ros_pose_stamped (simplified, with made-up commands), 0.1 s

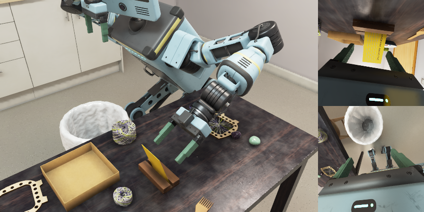R 427 62 258, 0 0 -100, 0 -100 0, 110. L 503 582 88, 85 -2 -53, 7 99 8, 94. Camera 891 1022 644, -51 -64 -57, -78 62 0
right_pose: {position: {x: 0.4274, y: 0.0622, z: 0.2577}, orientation: {x: -1.000, y: 0.000, z: 0.000, w: 0.000}}
right_gripper: {position: 0.1100}
left_pose: {position: {x: 0.5028, y: 0.5817, z: 0.0883}, orientation: {x: 0.050, y: 0.873, z: 0.018, w: 0.485}}
left_gripper: {position: 0.0939}

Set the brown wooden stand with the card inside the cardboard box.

right_pose: {position: {x: 0.4276, y: 0.0623, z: 0.2576}, orientation: {x: -1.000, y: 0.000, z: 0.000, w: 0.000}}
left_pose: {position: {x: 0.4893, y: 0.5741, z: 0.0932}, orientation: {x: 0.115, y: 0.889, z: 0.034, w: 0.442}}
